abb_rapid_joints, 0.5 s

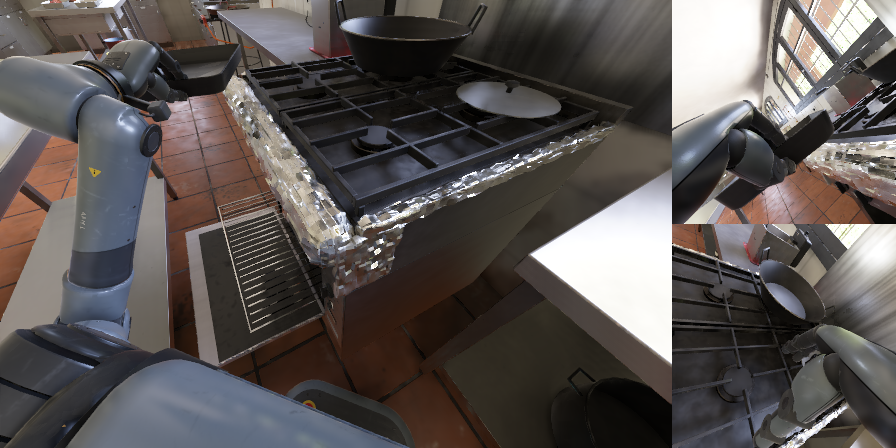R joints 132 37 -75 55 -85 98 -133, 529 62 1136, 0 0 -100, 100 0 0, 96, tips 17 -13 122, 29 106 124, 6 107 125, -18 107 121. L joints 4 45 31 138 24 -72 29, 504 460 977, 70 20 -68, -65 -23 -73, 0, tips 17 -39 123, 24 -56 124, 6 -53 124, -13 -51 122. Torso joints 385. Camera 126 24 1138, 64 20 -75, 30 -95 0
T_ROB_R: MoveAbsJ [132.1,37.3,-74.6,54.9,-85.4,97.8,-132.8], vmax, fine, tool0;
T_ROB_R: g_MoveTo 96.0;
T_ROB_R: Set_thumb [16.8,-12.7,121.9];
T_ROB_R: Set_index [29.1,105.9,123.5];
T_ROB_R: Set_middle [5.6,107.0,124.6];
T_ROB_R: Set_ring [-18.0,106.8,121.1];
T_ROB_L: MoveAbsJ [3.8,44.8,30.9,138.1,24.1,-71.6,29.1], vmax, fine, tool0;
T_ROB_L: g_MoveTo 0.0;
T_ROB_L: Set_thumb [16.7,-39.0,122.8];
T_ROB_L: Set_index [24.3,-56.0,124.4];
T_ROB_L: Set_middle [5.6,-52.8,123.9];
T_ROB_L: Set_ring [-12.9,-51.3,121.6];
Set_torso [385.5];

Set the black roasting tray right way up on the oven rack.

T_ROB_R: MoveAbsJ [132.1,37.5,-74.6,55.0,-85.4,97.8,-132.8], vmax, fine, tool0;
T_ROB_L: MoveAbsJ [-3.4,37.3,22.6,137.8,-4.5,-70.2,39.5], vmax, fine, tool0;
T_ROB_L: Set_thumb [20.7,-66.0,110.8];
T_ROB_L: Set_index [22.3,-36.5,115.5];
T_ROB_L: Set_middle [5.6,-42.8,117.9];
T_ROB_L: Set_ring [-12.0,-44.0,117.9];
